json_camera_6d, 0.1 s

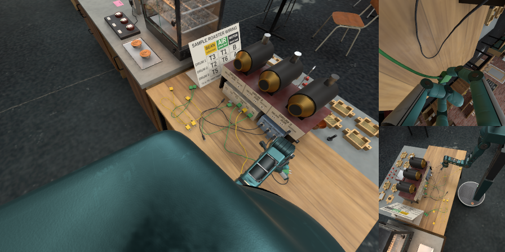R 425 202 719, 67 50 54, 68 -14 -72, 30, tips 0 29 106, 18 10 151, -18 10 151. Base. Head 61 60. Camera 852, 0 -50 -87
{"arm": {"position": [0.425, 0.202, 0.719], "rotation": [0.280, -0.854, 0.439, 0.684, -0.144, -0.716], "gripper": 0.030, "thumb": [0.000, 0.029, 0.106], "index": [0.018, 0.010, 0.151], "middle": [-0.018, 0.010, 0.151]}, "base": [0.000, 0.000, 0.000], "head": [1.059, 1.052]}

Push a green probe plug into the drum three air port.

{"arm": {"position": [0.409, 0.138, 0.716], "rotation": [0.006, -0.888, 0.459, 0.680, -0.333, -0.654], "gripper": 0.016, "thumb": [0.000, 0.029, 0.106], "index": [0.002, 0.001, 0.142], "middle": [-0.002, 0.002, 0.142]}, "base": [0.000, 0.000, 0.000], "head": [1.059, 1.052]}
